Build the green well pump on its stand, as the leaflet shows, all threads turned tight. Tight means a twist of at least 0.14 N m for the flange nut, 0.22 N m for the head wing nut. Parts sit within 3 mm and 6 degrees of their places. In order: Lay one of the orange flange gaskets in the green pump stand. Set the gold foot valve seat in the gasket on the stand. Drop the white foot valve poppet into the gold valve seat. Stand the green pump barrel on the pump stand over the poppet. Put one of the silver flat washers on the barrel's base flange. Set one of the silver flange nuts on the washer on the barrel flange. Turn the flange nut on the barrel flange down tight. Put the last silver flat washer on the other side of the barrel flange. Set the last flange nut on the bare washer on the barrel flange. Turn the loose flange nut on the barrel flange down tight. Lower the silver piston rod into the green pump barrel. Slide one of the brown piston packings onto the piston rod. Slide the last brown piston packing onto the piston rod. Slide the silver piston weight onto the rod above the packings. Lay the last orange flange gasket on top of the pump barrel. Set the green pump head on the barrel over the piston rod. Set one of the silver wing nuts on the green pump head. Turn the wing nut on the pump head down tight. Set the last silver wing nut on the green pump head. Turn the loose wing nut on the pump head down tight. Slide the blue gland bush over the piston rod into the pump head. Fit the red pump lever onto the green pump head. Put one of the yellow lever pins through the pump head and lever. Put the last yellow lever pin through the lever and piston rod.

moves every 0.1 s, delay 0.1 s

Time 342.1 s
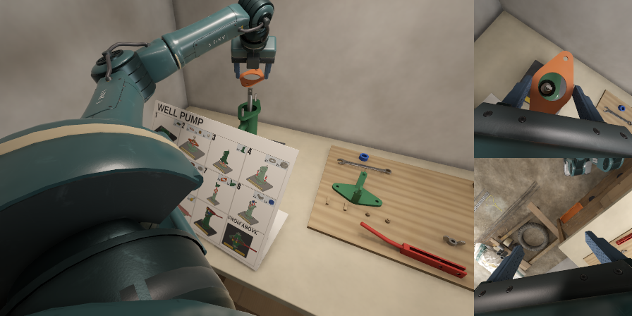C539 R623547199500600500441500581110e583500136 L509563421503584555600499495073e447539352 E554540

hold
L498509501500501500500
L497520502500503500500
L498530500500505500500
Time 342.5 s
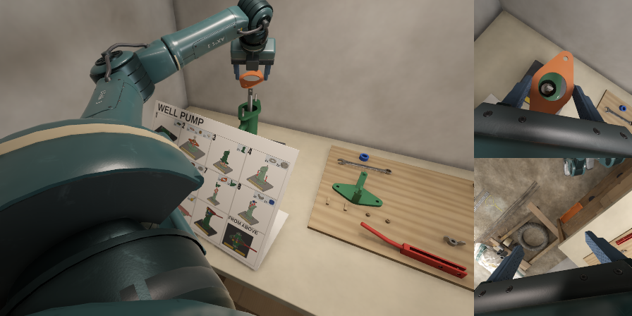C539 R622547199500600500441500581110e583500136 L509566422504584554600499494073e446539351 E554540

L499533498501507500500
L500529497501507500500
L500522498500506500500
L500512499
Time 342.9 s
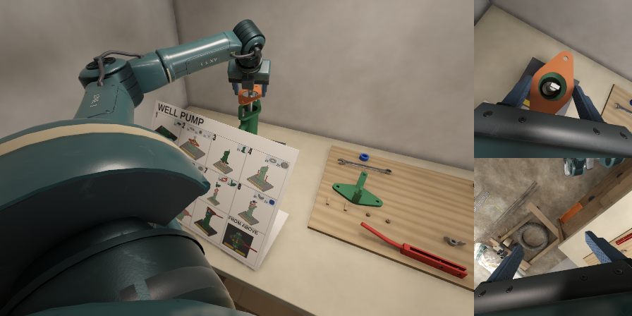C539 R622547199500600500441500581110e583500136 L509578421509583555599499484073e441541349 E554540

hold
hold
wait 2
L501500500
L501502500
